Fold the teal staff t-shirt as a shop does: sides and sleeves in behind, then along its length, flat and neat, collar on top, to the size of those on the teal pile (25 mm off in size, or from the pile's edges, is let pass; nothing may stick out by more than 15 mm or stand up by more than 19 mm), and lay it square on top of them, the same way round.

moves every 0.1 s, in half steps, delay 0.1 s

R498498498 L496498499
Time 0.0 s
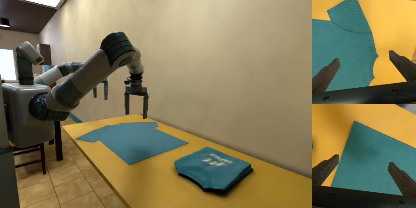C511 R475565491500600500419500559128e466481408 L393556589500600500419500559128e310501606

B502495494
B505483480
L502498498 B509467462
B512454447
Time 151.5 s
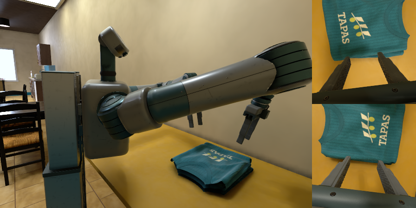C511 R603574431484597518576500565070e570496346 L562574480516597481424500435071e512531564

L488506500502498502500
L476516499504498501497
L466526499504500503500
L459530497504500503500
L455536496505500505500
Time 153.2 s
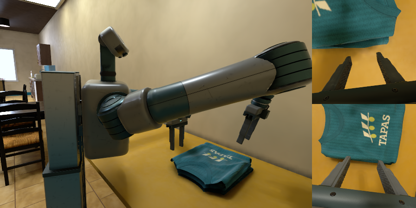C511 R603574431484597518576500565070e570496346 L534607474503600497424500435065e517548558

L489540491
L493534493503500504500
L497530492
L499522494
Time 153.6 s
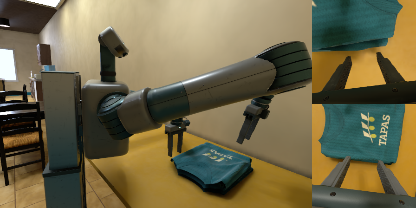C511 R603574431485597518576500565070e570496346 L532615472500600499424500435065e518553555

L499518494502500500500
L499510496
hold
L500500498500500500500
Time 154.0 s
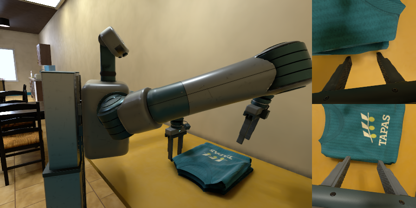C511 R603574431484597518576500565070e570496346 L532618471500600500424500435065e519554554

L498498500
hold
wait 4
L498498502
hold
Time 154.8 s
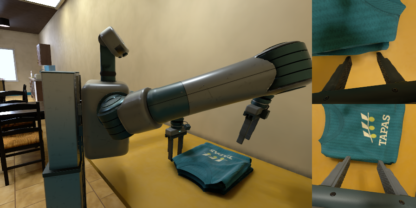C511 R603574431484597518576500565070e570496346 L533618471500600500424500435065e519554554

hold
hold
L499498496
L503498494
L505498491
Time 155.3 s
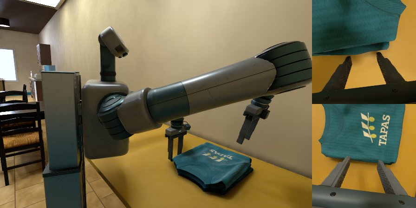C511 R603574431484597518576500565070e570496346 L533618471500600500424500435065e519554554

L507498491
L505500491
L505498493
L505498493
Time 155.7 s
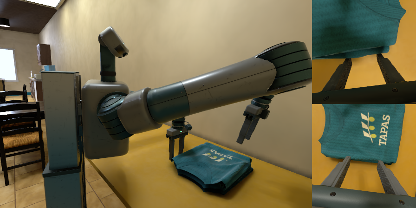C511 R603574431484597518576500565070e570496346 L534618469500600500424500435065e520554552

L505496493500500500497
L505494491
L503494492
L503492494
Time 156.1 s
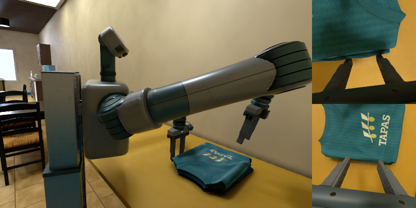C511 R603574431484597518576500565070e570496346 L535617468500600500424500435062e521554551

L503492494
L503490494
L503488494500500500503
L503486494
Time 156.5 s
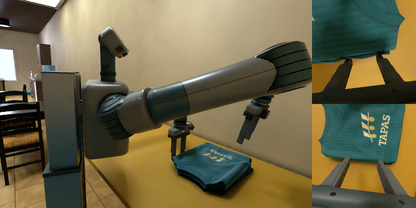C511 R603574431484597518576500565070e570496346 L536616467500600500424500435064e522553550

L503486494
L503486494500500498497
L503486496
L502488498
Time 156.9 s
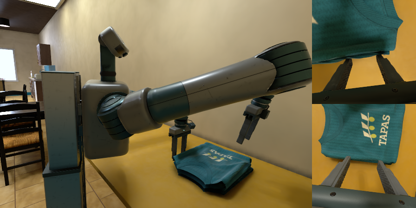C511 R603574431484597518576500565070e570496346 L537614466500600500424500435062e523552549

hold
hold
L498498500
L498498500500500500503
hold
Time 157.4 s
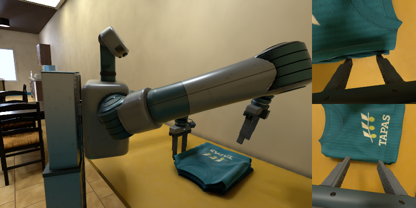C511 R603574431484597518576500565070e570496346 L537613466500600500424500435062e523551549

hold
L498500500500500500497
hold
hold
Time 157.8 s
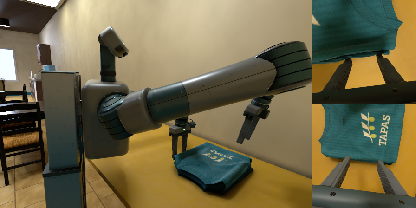C511 R603574431484597518576500565070e570496346 L537613466500600500424500435062e523551548

L498498500
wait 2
L495496505500500500503
L493496507
L489494512
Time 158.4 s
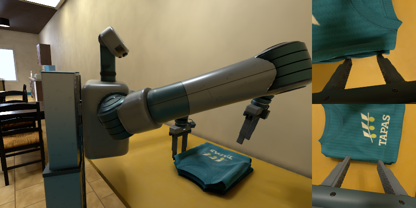C511 R603574431484597518576500565070e570496346 L537613466500600500424500435065e523551549

L488494514500500500497
L484494514
L484494516
L484494516
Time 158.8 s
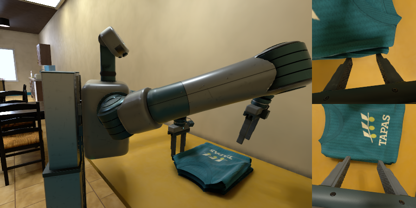C511 R603574431484597518576500565070e570496346 L535612468500600500424500435062e522551551

L486492516
L486494514
L487494512500500500503
hold
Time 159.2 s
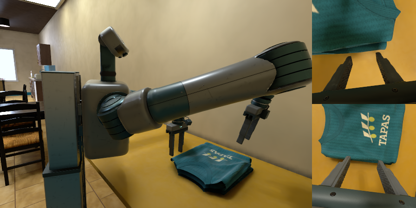C511 R603574431484597518576500565070e570496346 L533611471500600500424500435065e520550554

hold
hold
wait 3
B496500500
B484502500
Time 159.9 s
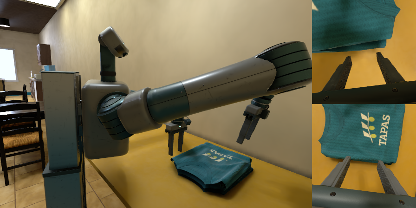C511 R603574431484597518576500565070e569496346 L533611471500600500424500435065e519550554

B468504500
B455506500
B450506500
B454506500
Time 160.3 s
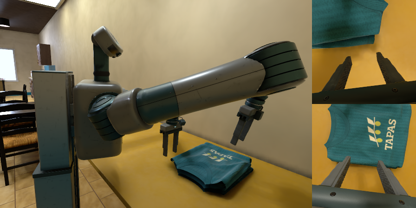C511 R589573428484597518576500565070e553495342 L519611468500600500424500435065e503550550

B466504500
B483502500
hold
hold
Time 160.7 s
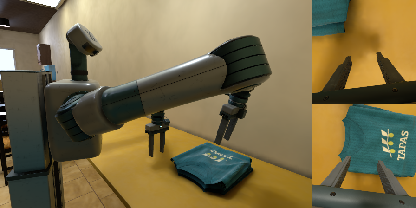C511 R577573425485597518576500565070e544496341 L506611466500600500424501435065e494550549

hold
hold
hold
hold
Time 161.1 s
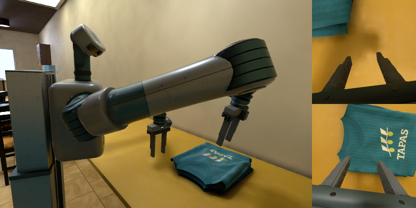C511 R578573426485597518576500565070e544496341 L508611466500600500424500435065e494550549

hold
hold
hold
hold
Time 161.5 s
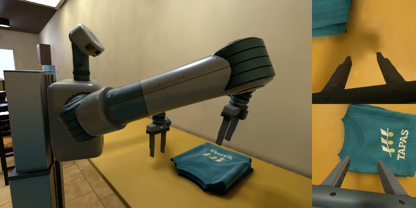C511 R578574426484597518576500565070e544496341 L508611466500600500424500435065e494550549

R491498505498508500500 L514488514491500491500
R485502512496516501497 L532480528482500484500
R478504519492522501500 L544474541477500479500
R475504524492526501500 L544474541475500479503
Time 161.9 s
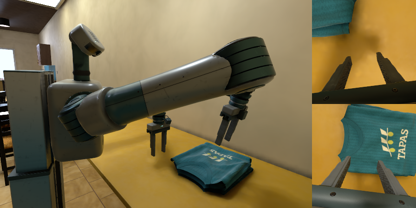C511 R577574426485597518579501561067e544495342 L511609468505600494424500435065e488550556

R473506526490530501500 L543476537475500479500
R471508526490532501496 L540478531475500479500
R469508526490536499500 L536480525477500479500
R467510529490538499500 L531482522477500479500
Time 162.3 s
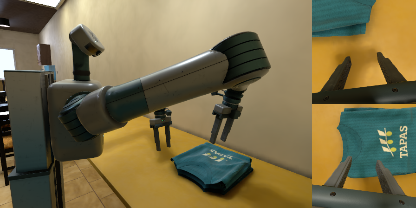C511 R573575431487598515589505546063e544491347 L518606474517597480424500435068e475552567

R466512531492540499500e495472541 L524486517479500479500
R464516533490540501495 L521490509479500481500
R462518533490542501500 L519492506477500481500
R462520533490544501500e500486548 L518492502477500479503
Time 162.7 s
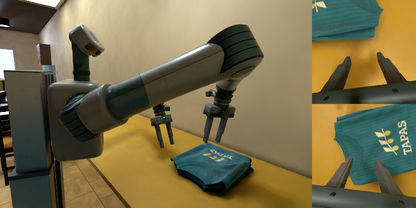C511 R567578436490599511597507523058e543486354 L523603477528591468424500435068e465556574

R462520533492546499500e500488546 L518494500477498479500
R462520533492546499495e500490548 L518494496477500481500
R460522534492546499500e504500548 L516494496480500483500
R460524534492546499500e506504548 L512496496484500486500
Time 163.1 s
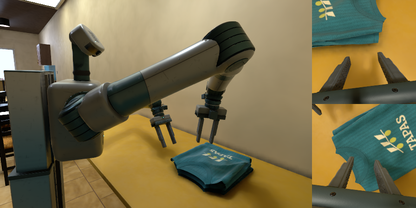C511 R561582442493599508600507496053e543483362 L526603477537582456424500435071e456561578

R460528536494546499500 L508496497490500489500
R462530535494546497495 L503496496493500495500
R464532533494546497500e501502556
R464532531494544497500e505512552
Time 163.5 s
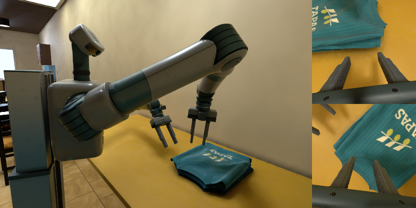C511 R555587449496600505595506469048e543483371 L528602477542577451424500435071e452562579

R464534531496542499500
R466534529496540499497
R467534529496538499500
R469532526496536497500
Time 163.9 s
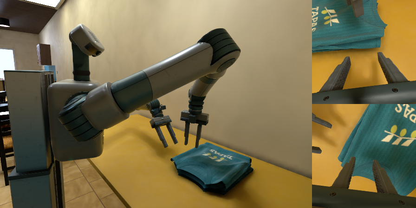C511 R549593454498600502584503446045e543484380 L528602477542577451424500435071e452562579

R473530524497534496500e500512546
R475528522497532496500e507524535
R476526519500528498500
R480524515500524498497
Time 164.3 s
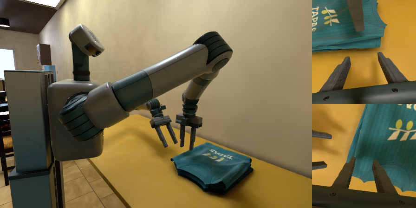C511 R544598459500600500572500430045e543486387 L528602477542576451424500435071e452563579

R485516510500516500500
hold
hold
R499498496
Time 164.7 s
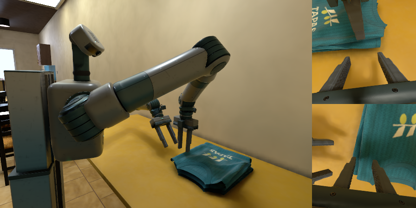C511 R542601461500600500565500424042e542486390 L528602477542576451424500435071e452563579

hold
hold
hold
hold
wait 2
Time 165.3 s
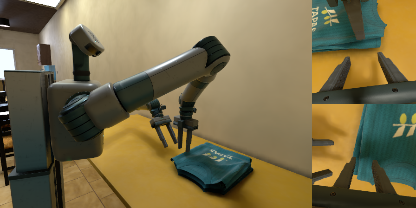C511 R542601461500600500565500424042e542486390 L528602477542576451424500435071e452563579

L499500494
R499498496
hold
hold
hold
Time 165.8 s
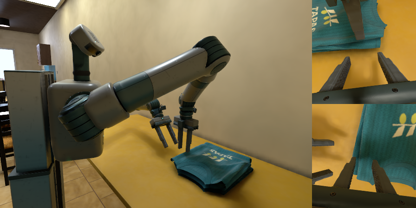C511 R542601460500600500565500424042e542486389 L528602476542576451424500435071e452563578

R498512498
R498524498
R498532498
R500530498 L500498498
R498526498
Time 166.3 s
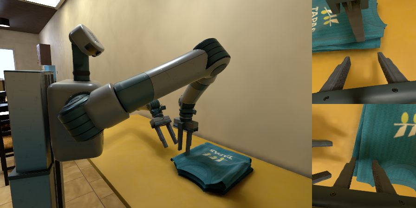C511 R542605461500600500565500424042e543489391 L528602476542576451424500435071e452563578

R498522498e512528502
R498516498e516532496
R499514496e517534492
R500510498e513526494
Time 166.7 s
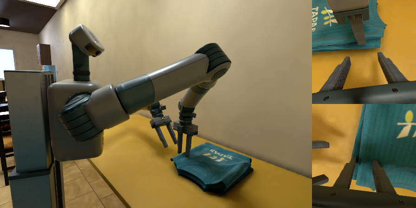C511 R542609461500600500565500424042e545493391 L528602476542576451424500435071e452563578

R499508496
R498506498
R498504498
hold
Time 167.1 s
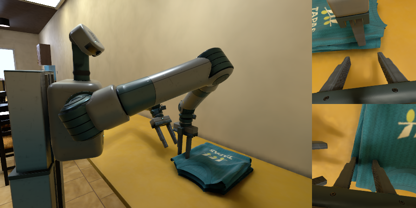C511 R542610461500600500565500424042e546495390 L528602476542576451424500435071e452563578

hold
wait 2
R499500496500500500493
hold
hold
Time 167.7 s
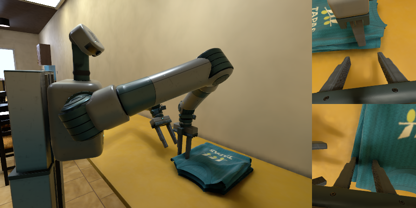C511 R542611460500600500565500424035e546495390 L528602476542576451424500435071e452563578

R498498498
R498498498500500500494
hold
hold
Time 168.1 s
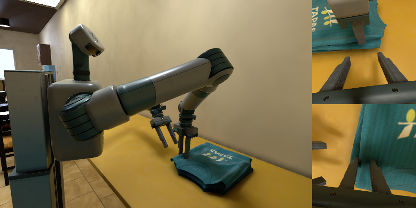C511 R542611460500600500565500424029e546495390 L528602476542576451424500435071e452563578

hold
R500498498500500500494
hold
hold
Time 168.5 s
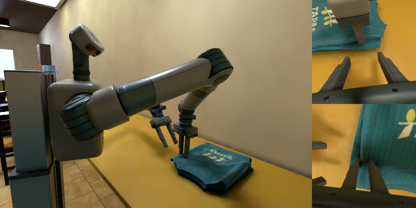C511 R542611460500600499565500424023e546495391 L528602476542576451424500435071e452563578

hold
R498498498502500500494
hold
hold
hold
